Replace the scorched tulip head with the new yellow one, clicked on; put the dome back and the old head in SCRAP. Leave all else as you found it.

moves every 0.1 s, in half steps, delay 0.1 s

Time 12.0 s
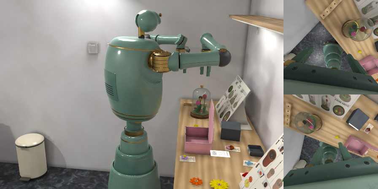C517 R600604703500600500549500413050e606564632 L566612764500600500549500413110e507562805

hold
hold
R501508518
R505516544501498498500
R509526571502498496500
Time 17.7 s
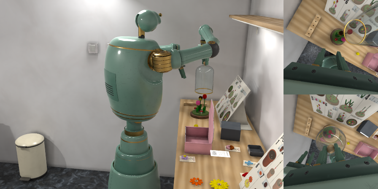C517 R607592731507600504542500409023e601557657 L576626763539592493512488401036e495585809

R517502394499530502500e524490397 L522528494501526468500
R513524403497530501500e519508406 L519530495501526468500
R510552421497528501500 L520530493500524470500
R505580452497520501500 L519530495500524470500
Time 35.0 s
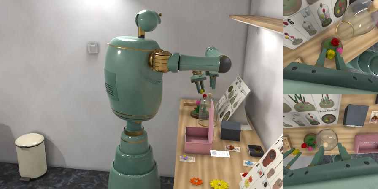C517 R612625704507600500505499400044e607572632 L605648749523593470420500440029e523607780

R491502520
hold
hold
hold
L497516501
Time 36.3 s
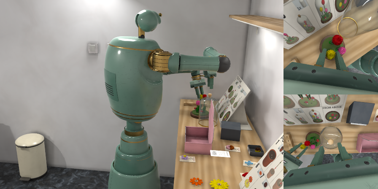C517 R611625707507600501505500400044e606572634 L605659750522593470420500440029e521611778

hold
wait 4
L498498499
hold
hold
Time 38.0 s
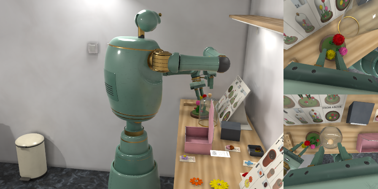C517 R611625706507600501505500400044e606572634 L605661750523593471420500440029e521612777

L500492500
L500488500
L498488499
hold
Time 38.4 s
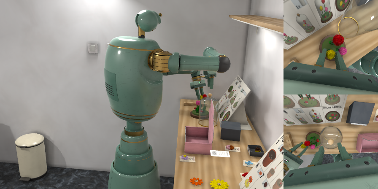C517 R611625706507600501505500400044e606572634 L605659750522593471420500440029e521611778

hold
hold
R500514500 L500506500
R502528501499498502500 L500512500500500500514
R502540501 L498512499500500500509
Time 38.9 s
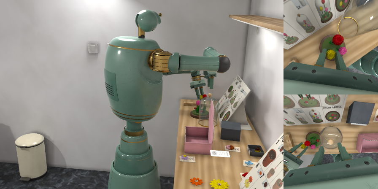C517 R611627707507600501505500400044e606574634 L605660750522593470420500440029e521611777

R502542501e497534501 L497502501
R500542500 L495482507
R500536500 L491462511
R500530500 L485438520
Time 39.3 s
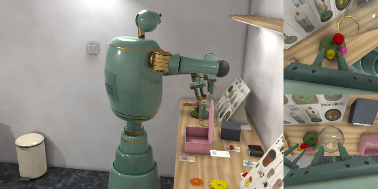C517 R612636707506600500506500400044e606580634 L604659750522593471420500440038e521611779

R499526497500500500472 L477424527
R498514499 L467430547
R498504499 L457452564499502502500e463486545
L453476574497502501500
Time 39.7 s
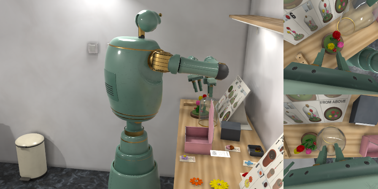C517 R612640707506600500506500400023e605582634 L599645758523593471420501440038e515606789

L453496574497502501500
R500500500501500498492 L461504560
L475504539
L488500519
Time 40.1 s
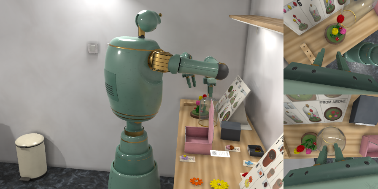C517 R612640707507600500506500400023e605582634 L590644772522593469419500441038e507606795

R500500500500500500500
L500500500
hold
hold
hold
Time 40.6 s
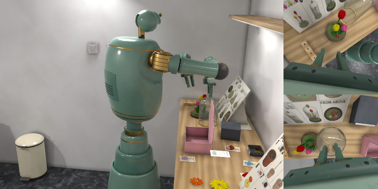C517 R612640707507600500506500400023e605582634 L590644773522593469419499441038e507606795

R498480499
R500456500
R500424500501496498500
R500402500501494498500
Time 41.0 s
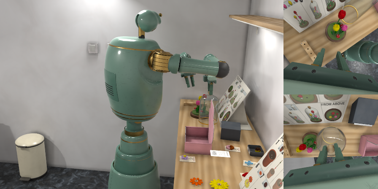C517 R612632707507600500507500400023e606577634 L590644773522593469419499441038e507606795

R500388500501492498500
R499386502500490500500
R499386502500490500500e497434503
R497386507500490500500e493438510
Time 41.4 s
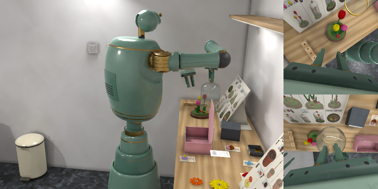C517 R612609707507600501514500401023e606563635 L590644773522593469419499441038e507606795

R494400530500484500500
R490418559500478500500
R485454587501472498500
R479482604501470498500
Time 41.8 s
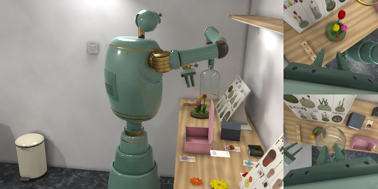C517 R610592718506600501528499404023e603553646 L590644773522593469419499441038e507606795

R477498610501468498500
R478506608502468501500
R482530588502474501500
R486556564501482498500e477552558
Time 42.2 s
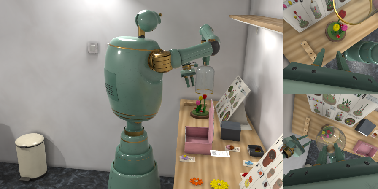C517 R606595739505600502548499412023e596556667 L590644773522593469419499441038e507606795

R493578532501490498500
R498590510
R498592499
R497590497
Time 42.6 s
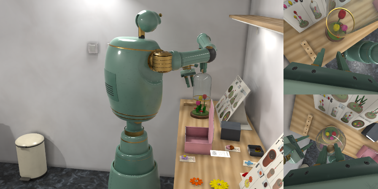C517 R605612744506600503552499415023e596569671 L590644773522593469419499441038e507606795

R497580497
R499566497
R499550497
R499538497
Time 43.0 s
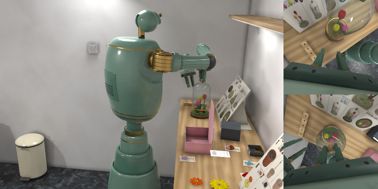C517 R605627743506600503552499415023e596578670 L590644773522593469419499441038e507606795

R498520499
R500508500
hold
R498498499
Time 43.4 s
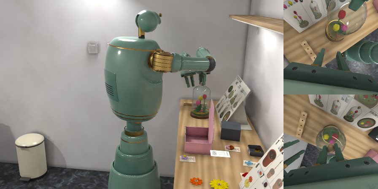C517 R605630743506600503552499415023e596580670 L590644773522593469419499441038e507606795

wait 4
R499498497
hold
hold
hold
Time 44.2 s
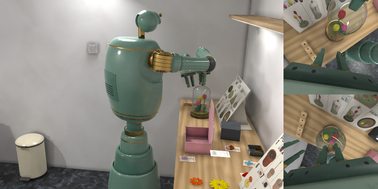C517 R605630743506600503552499415023e596580670 L590644773522593469419499441038e507606795

R498508499
R498518499
R500522500
R501518498
R498510499
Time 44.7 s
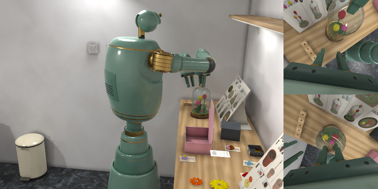C517 R605634743506600503552499415023e595582670 L590644773522593469419499441038e507606795

hold
hold
hold
R498502499500500500527
hold
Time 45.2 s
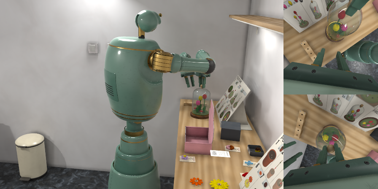C517 R605635743506600503552499415023e595583670 L590644773522593469419499441038e507606795

hold
hold
R500490500
R500474500
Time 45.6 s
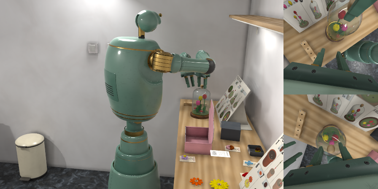C517 R605635743506600503552499415050e595583670 L590644773522593469419499441038e507606795

R498454499
R493434495
R477426488
R452432480
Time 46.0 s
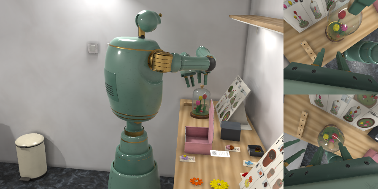C517 R604625743506600503552499414050e597575668 L590644773522593469419499441038e507606795

R435448474
R430462470e510474482
R437474473
R454482480
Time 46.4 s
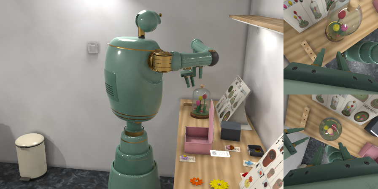C517 R591615737507600503552499415050e599569664 L590644773522593469419499441038e507606795

R472490488
R487496494
hold
hold
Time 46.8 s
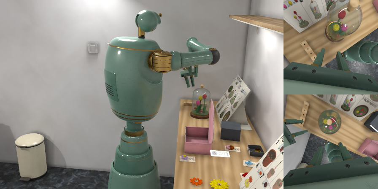C517 R587613735506600503552499415050e599567664 L590644773522593469419499441038e507606795

hold
hold
hold
hold
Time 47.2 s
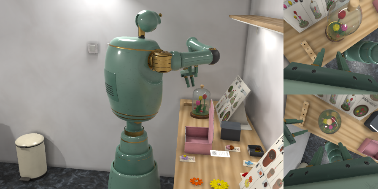C517 R587613736506600503552499415050e599567664 L590644773522593469419499441038e507606795

hold
hold
hold
